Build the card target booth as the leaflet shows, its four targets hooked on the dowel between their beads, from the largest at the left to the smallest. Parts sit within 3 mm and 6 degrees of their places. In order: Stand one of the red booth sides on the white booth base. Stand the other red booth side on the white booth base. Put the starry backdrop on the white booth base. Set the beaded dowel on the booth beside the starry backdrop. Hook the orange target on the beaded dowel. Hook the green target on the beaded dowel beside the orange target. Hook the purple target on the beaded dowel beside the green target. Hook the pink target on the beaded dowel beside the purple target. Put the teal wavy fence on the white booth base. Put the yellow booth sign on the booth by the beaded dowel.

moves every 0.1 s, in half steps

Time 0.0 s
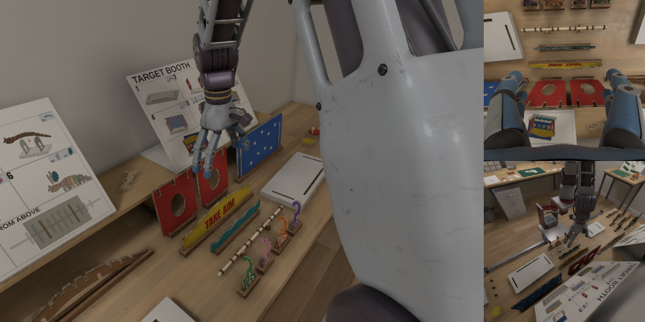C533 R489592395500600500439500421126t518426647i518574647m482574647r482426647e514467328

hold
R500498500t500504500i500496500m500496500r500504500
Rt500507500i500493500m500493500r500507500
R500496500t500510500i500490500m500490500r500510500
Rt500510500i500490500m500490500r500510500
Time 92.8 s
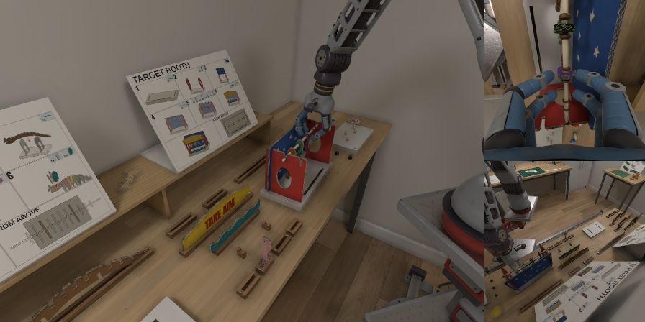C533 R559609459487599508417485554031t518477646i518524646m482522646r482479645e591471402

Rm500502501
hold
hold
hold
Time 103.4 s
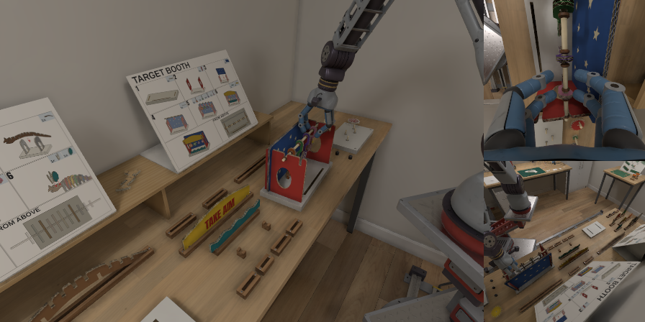C533 R562608464483598502418485554031t518477647i518524647m482522646r482478645e594474407

Rr500498501
hold
hold
hold
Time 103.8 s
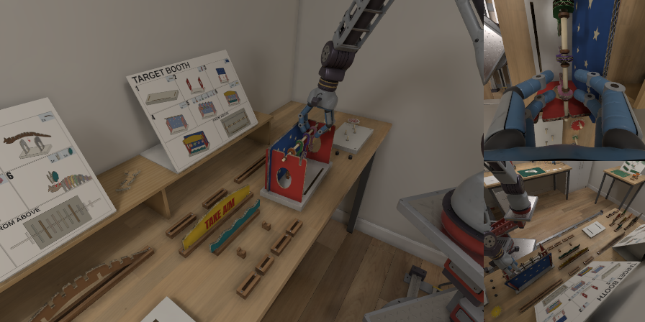C533 R562608464483598502418485554031t518477647i518524647m482523646r482477646e594474407

hold
hold
R500498500
R502480498
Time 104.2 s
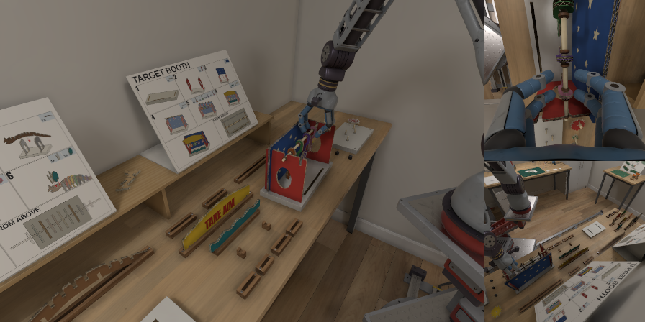C533 R562608464483598502418485554031t518477647i518524647m482523646r482477646e594474407

R501462496
R493456483
R482464469500502500500t500502500i500498500m500499500r500501500
R471478452500502498500t500505500i500495500m500496500r500504500
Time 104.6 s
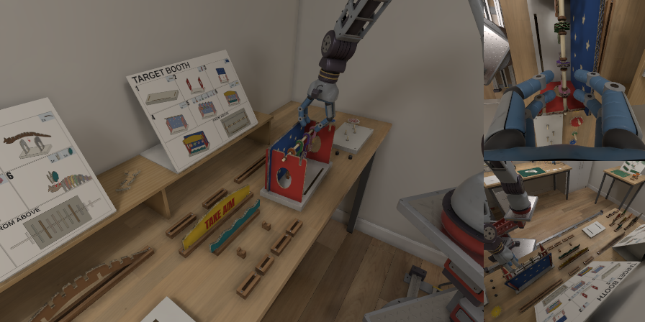C533 R560600460483598502418484555029t518478647i518523647m482523646r482477646e595469401

R465488443500502498500
R452494427499502496500i500496500m500496500r500504500
R444494415t500503499i500496499m500496499r500503499
R436496408499502496500t500504499i500494499m500495499r500505499
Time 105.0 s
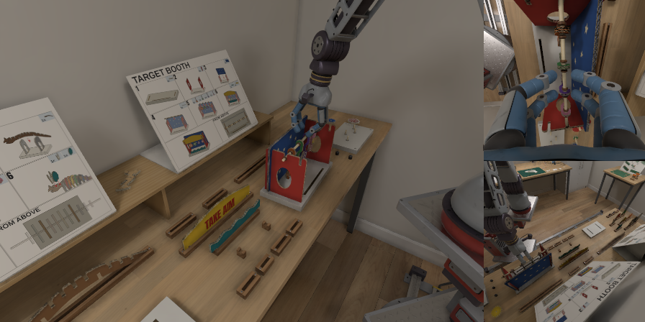C533 R550599445485599502418486556019t518483646i518517646m482518646r482482646e591465392

R438496406497504496500t500499500i500500501m500501500r500499500
R436496404497504496500t500502499i500496499m500497499r500504499
R438496404499504496500t500498501i500502501m500502501r500499501
R436500406499504492500i500502500m500501501
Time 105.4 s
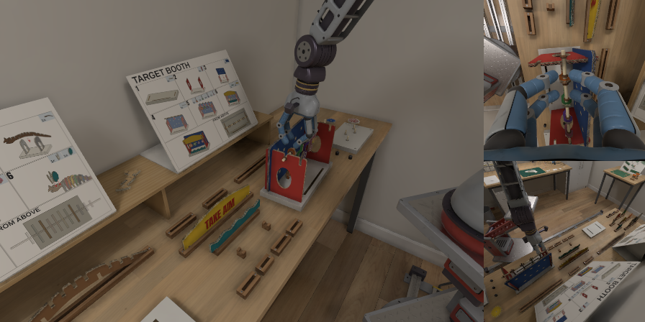C533 R538598426488599502420489559017t518483646i518516646m482517646r482483646e585462382

R436508408498504490500
R435524412496504491500
R438538414497502492500
R438548418499502494500
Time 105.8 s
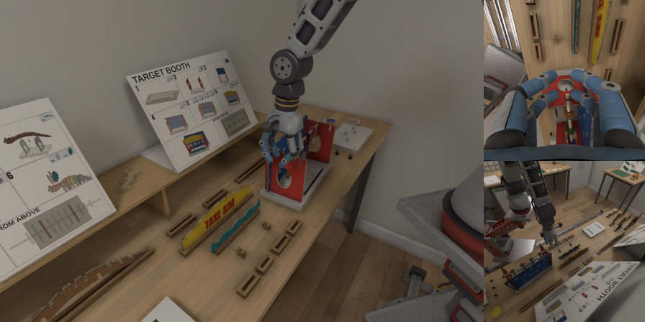C533 R525604408495600501420495560020t518482647i518518646m482518647r482482646e574464375

R439552420499500496500
R439552420
R439552420498500498500
R439552420499500496500
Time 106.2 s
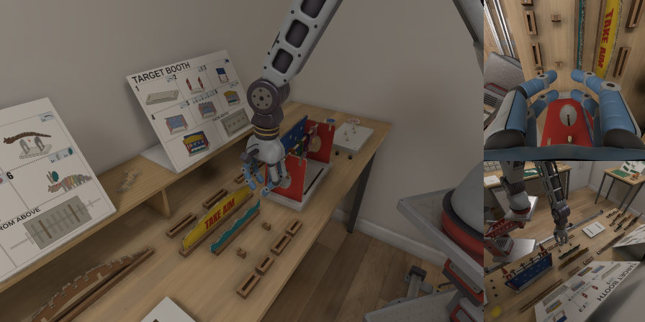C533 R512614392497600501421497561020t518482647i518518646m482518647r482482646e561470370

R439552422
R439550424498500498500
R444548427498500498500
R455538441
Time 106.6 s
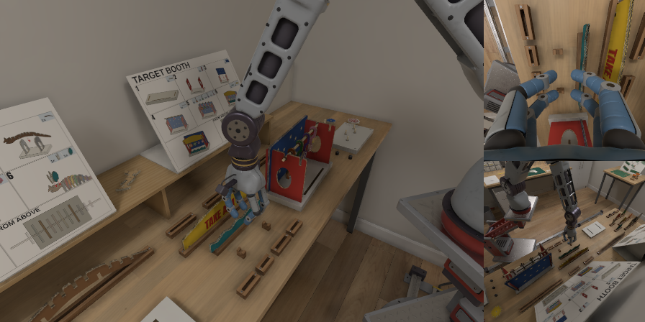C533 R501624377500600500420500561020t518482647i518518646m482518647r482482646e548479364

R468526459
R484512481
hold
hold
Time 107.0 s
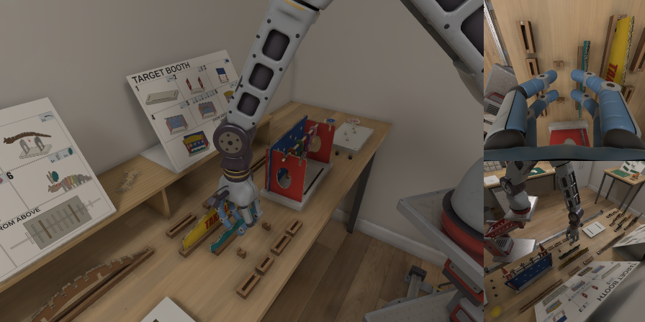C533 R497626373500600500420500561020t518482647i518518646m482518647r482482646e543482360

hold
hold
R490512514
R481524530
R474536545
